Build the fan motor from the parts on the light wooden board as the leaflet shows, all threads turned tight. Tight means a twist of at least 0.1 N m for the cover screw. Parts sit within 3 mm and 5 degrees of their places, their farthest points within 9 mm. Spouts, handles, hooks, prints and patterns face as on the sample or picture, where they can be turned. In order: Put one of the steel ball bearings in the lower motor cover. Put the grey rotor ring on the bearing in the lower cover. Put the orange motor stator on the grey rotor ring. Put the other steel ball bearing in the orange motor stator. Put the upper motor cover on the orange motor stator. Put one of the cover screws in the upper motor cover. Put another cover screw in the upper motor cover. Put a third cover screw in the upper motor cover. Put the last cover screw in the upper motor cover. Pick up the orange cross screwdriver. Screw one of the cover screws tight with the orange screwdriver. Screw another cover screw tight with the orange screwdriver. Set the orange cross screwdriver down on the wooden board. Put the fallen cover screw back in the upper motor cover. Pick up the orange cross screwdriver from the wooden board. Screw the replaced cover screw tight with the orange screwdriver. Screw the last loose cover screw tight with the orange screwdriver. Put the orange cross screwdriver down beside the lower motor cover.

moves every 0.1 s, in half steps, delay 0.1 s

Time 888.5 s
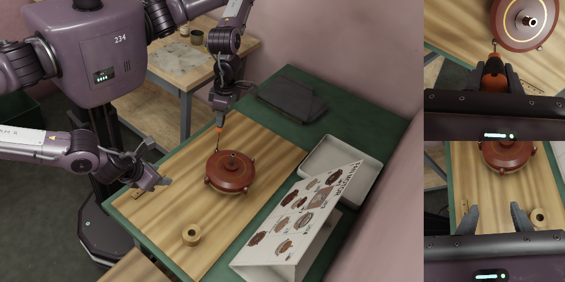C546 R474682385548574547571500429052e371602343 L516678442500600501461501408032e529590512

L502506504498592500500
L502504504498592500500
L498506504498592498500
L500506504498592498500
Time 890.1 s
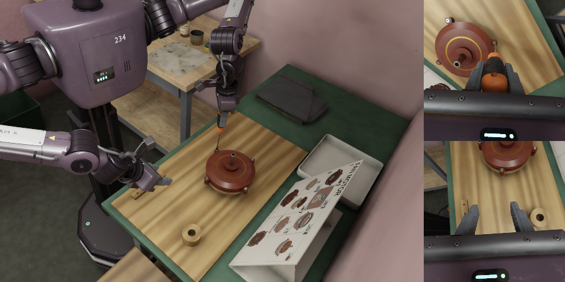C546 R474682385548574547571500429052e371602343 L518678442499600500506500600032e529590513

L496506500500524498500
hold
hold
L498498502e498492498
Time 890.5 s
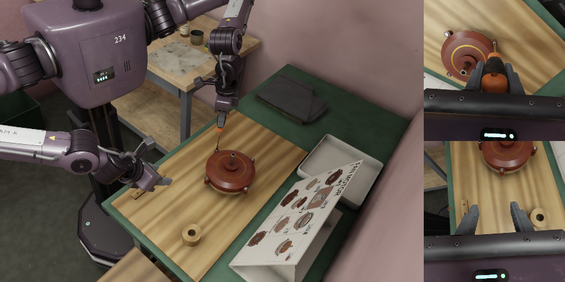C546 R474682385548574547571500429052e371602343 L517678442500600500516500599032e529589512

L500490504498494500500
L500488502500458500500
L498492504500418500500
L496496504500400500500
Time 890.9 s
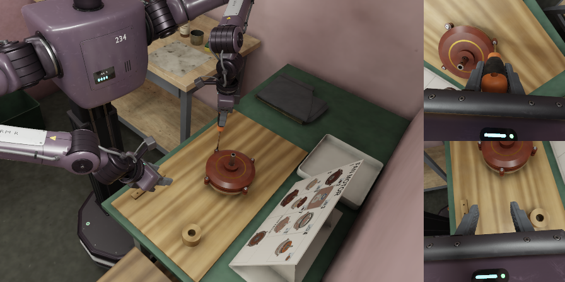C546 R475682385548574547571500429052e371602343 L518677442500600500484500599032e529589513

L496500504500398500500e502502498
L498500502500398500500
L498498502500396500500
L496498502500396500500
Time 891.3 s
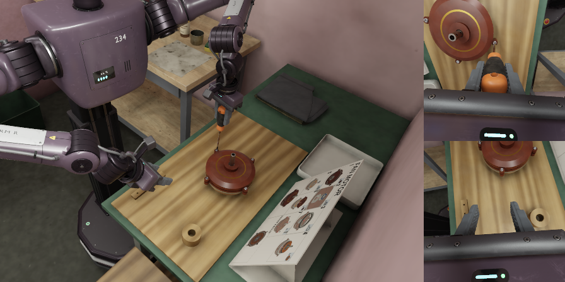C546 R475682385548574547571500429052e371602343 L518677443500600500418500558032e529591514

L496498502500398500500e502502496
L496498502500398500500
L494498503500398500500e500498496
L496498502500396500500e495486495
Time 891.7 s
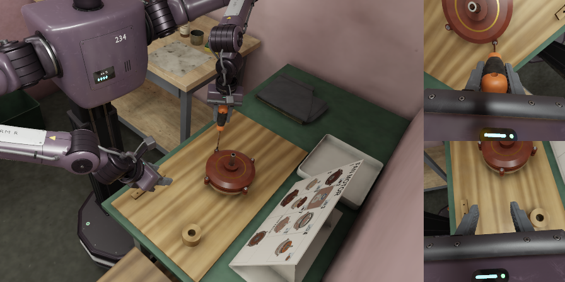C546 R475682385548574547571500429052e371602343 L517677443500600500402500483032e530591514

L496498500500396500500
L496498500500396500500
L496500500500398500500e501500492
L496500500500398500500
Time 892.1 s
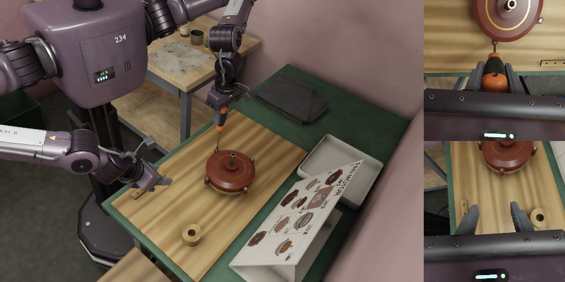C546 R475682385548574547571500429052e371602343 L517677443500600500443500417032e529591514

L496498500500398500500
L496498500500396500500e501500492
L498498500500396500500e495484491
L498498500500398500500
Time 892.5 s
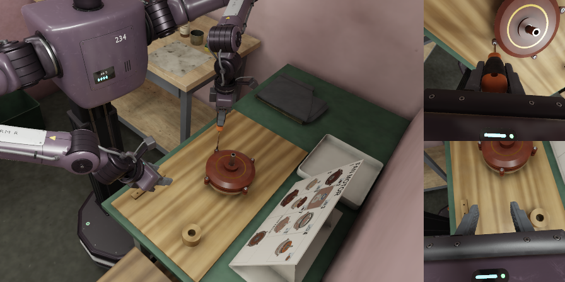C546 R475682385548574547571500429052e371602343 L516677442500600500509500400032e530591513

L498498498500398500500e501498492
L498498498500396500500
L498498500500396500500
L498498500500398500500e504504496
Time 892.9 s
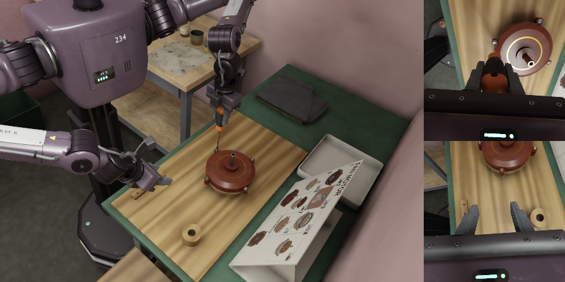C546 R475682385548574547571500429052e371602343 L516677442500600500577500437032e529590513

L500500500500404500500
L500508500500440500500
L498516500500488500500
L498510500500542500500
